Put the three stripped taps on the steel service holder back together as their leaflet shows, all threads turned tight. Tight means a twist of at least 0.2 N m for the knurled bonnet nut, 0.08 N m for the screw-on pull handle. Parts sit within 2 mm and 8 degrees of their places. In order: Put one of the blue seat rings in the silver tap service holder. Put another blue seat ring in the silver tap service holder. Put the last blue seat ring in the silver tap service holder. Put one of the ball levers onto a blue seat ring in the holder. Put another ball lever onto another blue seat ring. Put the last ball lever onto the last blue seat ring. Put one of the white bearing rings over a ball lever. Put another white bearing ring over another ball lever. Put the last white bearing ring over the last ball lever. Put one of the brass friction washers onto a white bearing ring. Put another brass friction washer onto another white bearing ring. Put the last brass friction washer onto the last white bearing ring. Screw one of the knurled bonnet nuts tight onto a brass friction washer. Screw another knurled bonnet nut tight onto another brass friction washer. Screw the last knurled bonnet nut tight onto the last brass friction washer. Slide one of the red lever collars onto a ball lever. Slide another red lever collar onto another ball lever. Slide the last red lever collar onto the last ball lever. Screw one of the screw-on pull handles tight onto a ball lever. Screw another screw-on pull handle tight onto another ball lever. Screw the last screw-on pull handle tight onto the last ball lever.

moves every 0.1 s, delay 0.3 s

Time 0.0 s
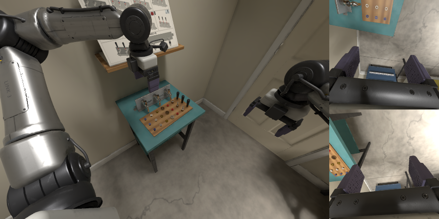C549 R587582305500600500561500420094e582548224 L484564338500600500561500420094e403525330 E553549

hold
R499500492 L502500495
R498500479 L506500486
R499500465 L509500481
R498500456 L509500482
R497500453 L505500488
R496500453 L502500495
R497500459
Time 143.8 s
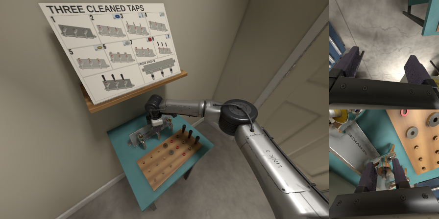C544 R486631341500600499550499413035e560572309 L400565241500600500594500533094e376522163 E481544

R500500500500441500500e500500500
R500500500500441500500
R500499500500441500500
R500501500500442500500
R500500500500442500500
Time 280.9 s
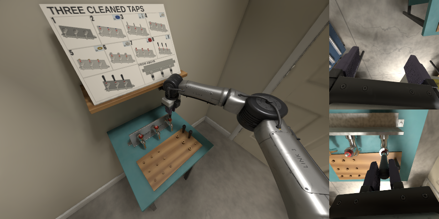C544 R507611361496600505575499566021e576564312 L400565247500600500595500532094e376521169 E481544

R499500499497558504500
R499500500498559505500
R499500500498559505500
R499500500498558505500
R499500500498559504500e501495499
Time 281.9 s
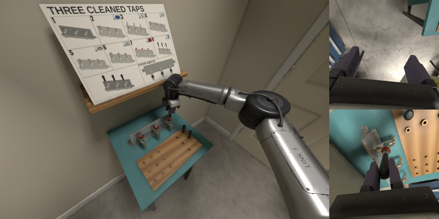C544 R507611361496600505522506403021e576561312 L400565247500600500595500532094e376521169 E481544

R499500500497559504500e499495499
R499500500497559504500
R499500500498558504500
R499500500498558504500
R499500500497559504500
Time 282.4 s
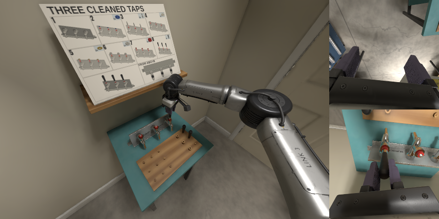C544 R507611361497600506427502432021e576559311 L400565247500600500595500532094e376521169 E481544

R499500500497559505500e500495499
R499500500498559505500
R499500500498559504500
R499500501498559504500
R499500501498558505500
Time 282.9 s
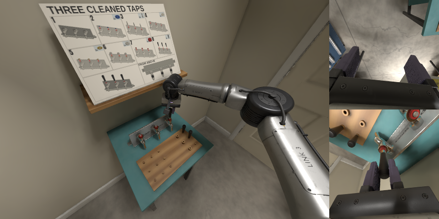C544 R506611356497600506402496518021e574558307 L400565241500600500594500533094e377522163 E481544

R499500500498558505500
R499500501498559504500e499492498
R499500500498559504500
R500500500498555504500
R500500500499536502500
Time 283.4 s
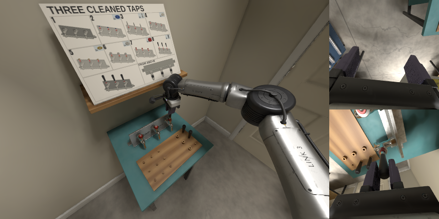C544 R506611356497600505476494597021e574555307 L400565241500600500594500533094e377522163 E481544

R500500500499514501500
hold
hold
R499500500499500500510
R499500500499500500509
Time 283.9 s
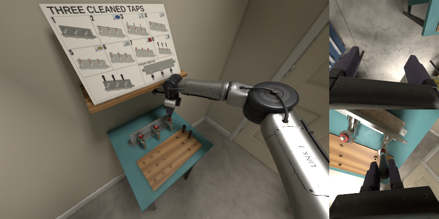C544 R506611356496600506528496596021e574553306 L400565241500600500594500533094e377522163 E481544

hold
hold
hold
hold
R501500500500496500500
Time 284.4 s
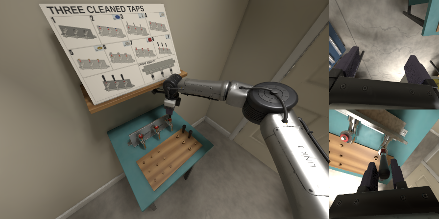C544 R506611356496600505528496596031e573553306 L400565241500600500594500533094e377522163 E481544

R500500500501477499500
R500500500502456498500
R500500500503444497500
R501500500503442496500
R500500500502442496500
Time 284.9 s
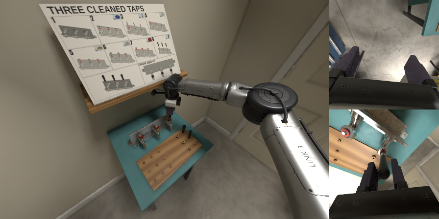C544 R506611356496600505507495600030e573554306 L400565241500600500594500533094e377522163 E481544

R500500500502441497500
R500500500502441497500
R500501500503442497500e500502501
R500500500503442497500
R500500500503441497500
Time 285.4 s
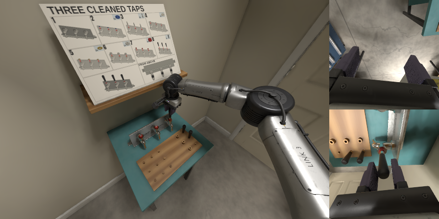C544 R506611356496600505412494548030e575558307 L400565241500600500594500533094e377522163 E481544

R501500500502441496500
R500500500502441496500
R500500500502442497500
R500500500502442497500
R500500500503441497500e501501500
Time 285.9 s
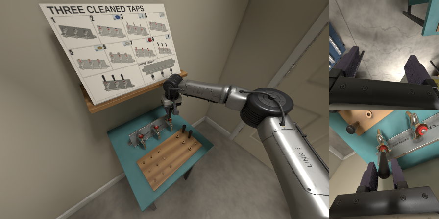C544 R506611356496600506409499458030e575559307 L400565241500600500594500533094e377522163 E481544

R499500500503441497500
R500500500502442497500
R500500500502441496500
R500500500503441496500
R500500500503441497500
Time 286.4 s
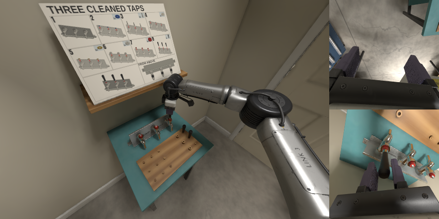C544 R506611356496600506501506400030e575561307 L400565241500600500594500533094e377522163 E481544

R500500500502441497500
R500500500502442496500e499500500
R500500500502442496500
R500500500502441497500
R500501500502442497500
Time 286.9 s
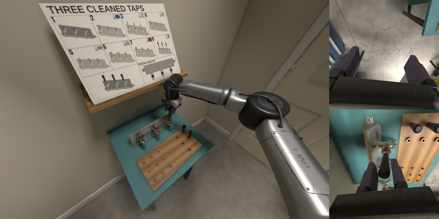C544 R506611356496600506587506451030e576562308 L400565241500600500594500533094e377522163 E481544

R500500500503442497500
R500500500503441496500
R500500500502445496500
R500500500501464498500e499497500
hold
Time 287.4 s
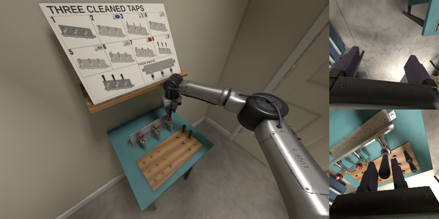C544 R506611356496600506586501551030e576564308 L400565241500600500594500533094e377522163 E481544

hold
hold
R500500500500500500470
hold
R500500500
hold
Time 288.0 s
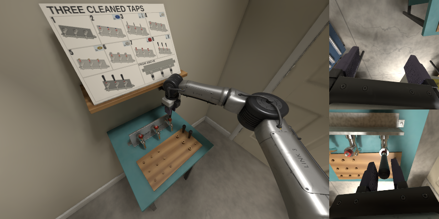C544 R506611356496600505566499575030e576563308 L400565241500600500594500533094e377522163 E481544

hold
hold
R500500500500504500500
R500500500499523501500
R500500500498544502500
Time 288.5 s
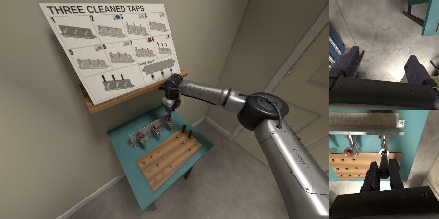C544 R506611356496600505566499575021e576563308 L400565241500600500594500533094e377522163 E481544

R499500500497556503500
R499500499497558504500
R499500499498559505500
R499500500498559505500
R499500500498559505500
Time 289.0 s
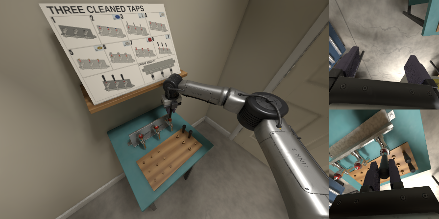C544 R506611356497600505599502512021e575563308 L400565241500600500594500533094e377522163 E481544

R499500500498558505500e501497500
R499500500498558504500
R499500500498558504500
R499500500498559504500
R499500500498559505500e500495500
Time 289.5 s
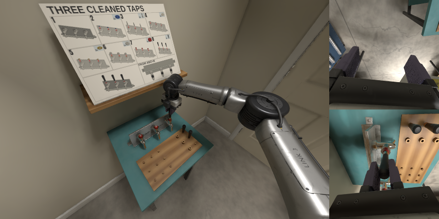C544 R506611356496600505561506421021e575562308 L400565241500600500594500533094e377522163 E481544

R499500500498559504500
R499500500498559504500
R499500500498558504500
R499500500497558504500
R499500500497558504500
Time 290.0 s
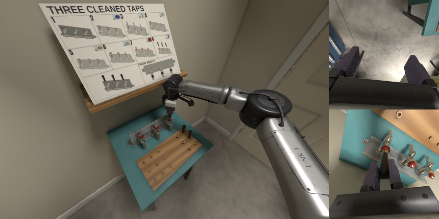C544 R506611356496600506461504408021e575560307 L400565241500600500594500533094e377522163 E481544

R499500500497559504500e498496500
R499500500497559504500
R499500500497559504500
R499500500498559504500
R499500500498559504500e499494499
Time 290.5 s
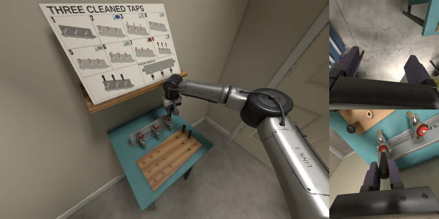C544 R506611356497600506401497487021e575558307 L400565241500600500594500533094e377522163 E481544

R499500500498558505500
R499500501498559505500
R499500501498559505500
R499500501498559504500
R499500500498559504500e498493499
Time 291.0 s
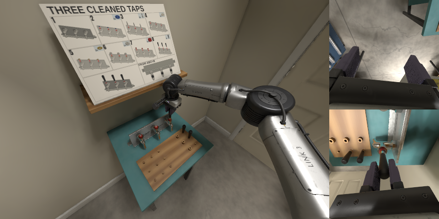C544 R506612356497600506439494579021e574556307 L400565241500600500594500533094e377522163 E481544

R500500500498555504500
R500500500499535503500
R500500500499514501500
hold
hold
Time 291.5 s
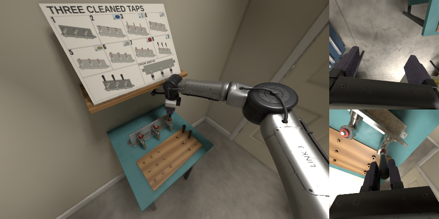C544 R506612356496600506526495596021e574554306 L400565241500600500594500533094e377522163 E481544

R500500500499500500510
R500500500499500500509
hold
hold
R500500500500496500500
R500500500501477499500
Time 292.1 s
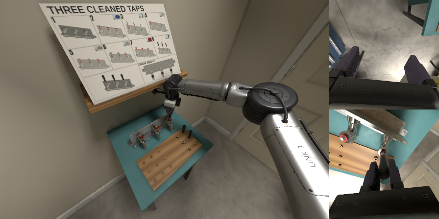C544 R506612356496600505528496596030e573554306 L400565241500600500594500533094e377522163 E481544

R500500500502456498500
R500500500503444497500
R500500500503441497500
R500500500502441496500
R500500500502442496500
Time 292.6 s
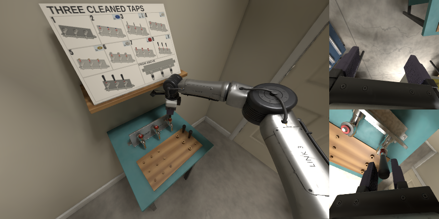C544 R506611356496600505488494599030e574555307 L400565241500600500594500533094e377522163 E481544

R500500500503442497500e501503501
R500500500503441497500
R500500500503441497500
R500501500502441496500
R500500500502442497500
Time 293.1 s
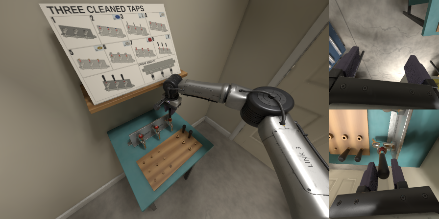C544 R506611356496600506408494539030e575558307 L400565241500600500594500533094e377522163 E481544

R500500500502442497500
R500500500503442497500e501501500
R500500500503441497500
R500499500503441497500
R500500500502441496500
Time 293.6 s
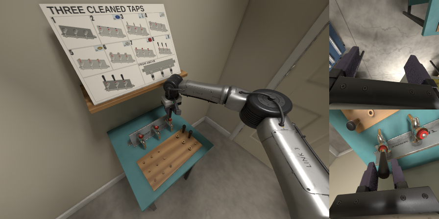C544 R506612356496600505420500440030e575560307 L400565241500600500594500533094e377522163 E481544

R500500500503442496500
R500500500503442497500
R500501500502441497500
R500500500502441496500e499500500
R499500500502441496500
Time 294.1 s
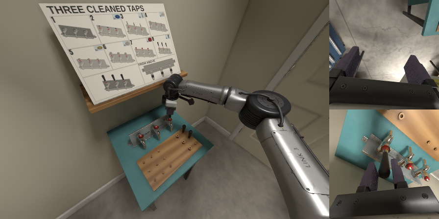C544 R506611356496600506511507401030e576562307 L400565241500600500594500533094e377522163 E481544

R500499500503441497500
R500501500502441497500
R501500500502442497500
R500500500503442496500
R500500500503441497500
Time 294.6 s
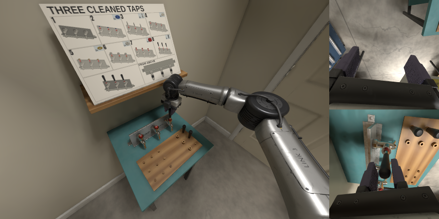C544 R506612356496600505587506451030e576563308 L400565241500600500594500533094e377522163 E481544

R500501500502441497500e499498500
R500500500502445497500
R500499500502465498500
R500500500501486499500
hold
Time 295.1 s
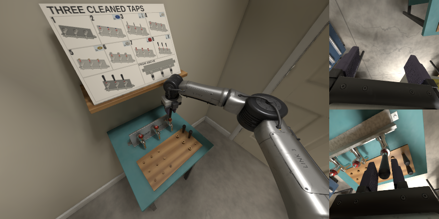C544 R506612356495600505581501559030e576563308 L400565241500600500594500533094e377522163 E481544

hold
R500500500500500500470
hold
hold
hold
hold
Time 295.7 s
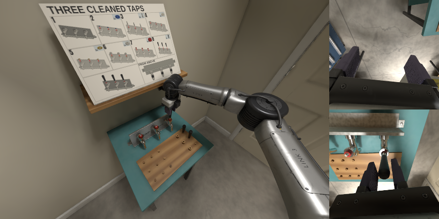C544 R506611356496600505566499575030e576564308 L400565241500600500594500533094e377522163 E481544

hold
R500500500500504500500
R500500500499523501500
R500500500498543502500
R499500499497554503500
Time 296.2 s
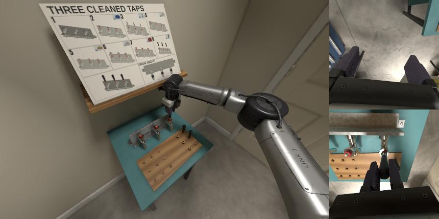C544 R506611356496600505566499575021e576564308 L400565241500600500594500533094e377522163 E481544

R499500499497556504500
R499500500497557505500
R499500500498558505500
R499500500498557505500
R499500500498557504500e501495499
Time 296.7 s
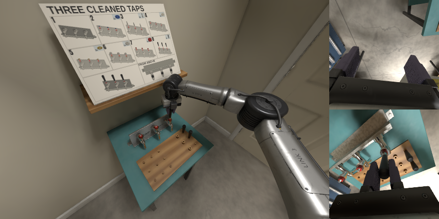C544 R506612356497600505600503504021e575563308 L400565241500600500594500533094e377522163 E481544

R499500500498557504500
R499499500498557504500
R498499500498557505500
R498499500498558505500
R499499501498558504500
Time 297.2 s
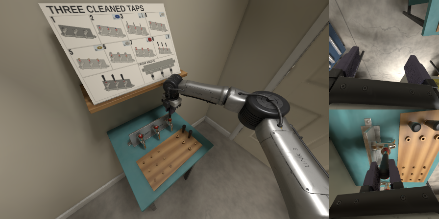C544 R506612356497600505556506418021e575562307 L400565241500600500594500533094e377522163 E481544

R500499501498558503500
R501500500498558503500e501495499
R501500500498554503500
R500500500498536502500
hold
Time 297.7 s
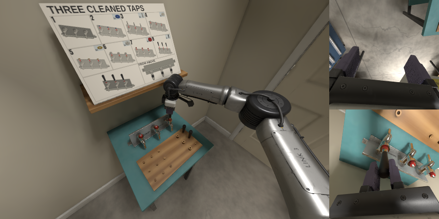C544 R506611356495600506460503408022e575561307 L400565241500600500594500533094e377522163 E481544

hold
R500500500
R500500500500501500513
hold
hold
hold
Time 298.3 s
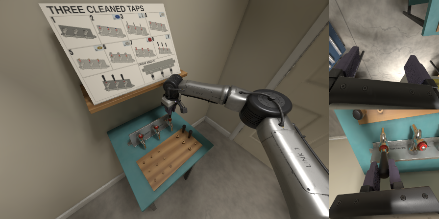C544 R506612356495600506427501432021e575560307 L400565241500600500594500533094e377522163 E481544

hold
hold
R500500500500496500500
R500500500501478499500
R500500500502457498500
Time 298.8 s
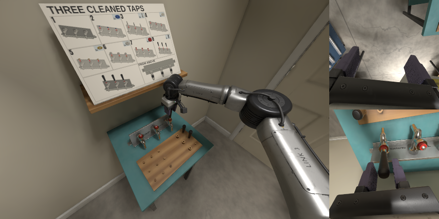C544 R506612356496600506426501433034e575560307 L400565241500600500594500533094e377522163 E481544

R500500500503445497500
R500500500503443497500e501501500
R500500500502443496500
R500500500502443496500
R500500500502443497500
